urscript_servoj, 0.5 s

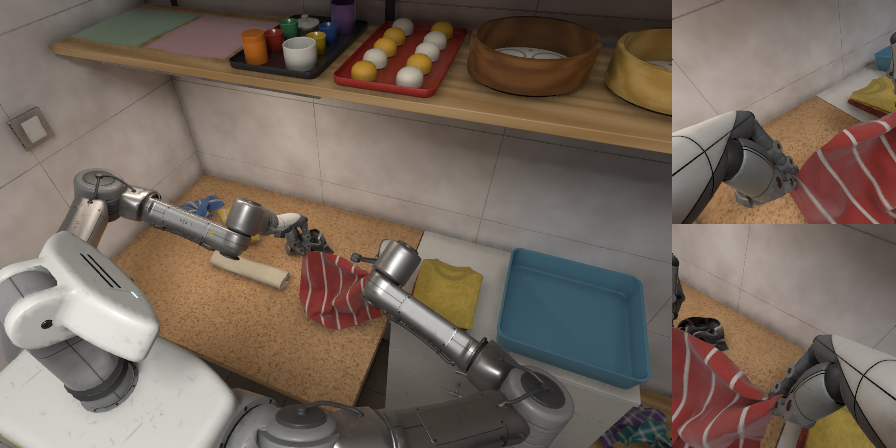R joints 47 58 -57 123 38 -64 75, 627 -153 964, 1 25 -97, 99 12 4, 0, tips 17 41 135, 26 51 135, 4 48 134, -11 47 60. L joints 73 54 -88 121 33 -56 99, 628 64 965, 0 -25 -97, -99 13 -3, 0, tips 17 -41 134, 26 -52 135, 8 -52 135, -11 -47 60. Torso joints 748. Base. Camera -28 -374 1806, 64 33 -69, 41 -91 -5
servoj([0.8222, 1.0069, -0.9966, 2.1504, 0.6584, -1.1156, 1.3123]) # right
rq_move(255) # right
set_thumb([0.017, 0.041, 0.135]) # right
set_index([0.026, 0.051, 0.135]) # right
set_middle([0.004, 0.048, 0.134]) # right
set_ring([-0.011, 0.047, 0.060]) # right
servoj([1.2679, 0.9462, -1.5335, 2.1071, 0.5818, -0.9857, 1.7365]) # left
rq_move(255) # left
set_thumb([0.017, -0.041, 0.134]) # left
set_index([0.026, -0.052, 0.135]) # left
set_middle([0.008, -0.052, 0.135]) # left
set_ring([-0.011, -0.047, 0.060]) # left
set_torso([0.748])
set_base([0.000, 0.000, 0.0000])

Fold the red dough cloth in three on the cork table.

servoj([0.8276, 0.9496, -1.0146, 2.0136, 0.6679, -1.0505, 1.2504]) # right
set_thumb([0.019, 0.060, 0.127]) # right
set_index([0.023, 0.043, 0.131]) # right
set_middle([0.005, 0.042, 0.131]) # right
set_ring([-0.011, 0.046, 0.060]) # right
servoj([1.2403, 0.8929, -1.5377, 1.9721, 0.5888, -0.9133, 1.6831]) # left
set_thumb([0.019, -0.060, 0.127]) # left
set_index([0.023, -0.043, 0.131]) # left
set_middle([0.006, -0.042, 0.130]) # left
set_ring([-0.011, -0.046, 0.061]) # left
set_base([0.000, 0.000, -0.0001])
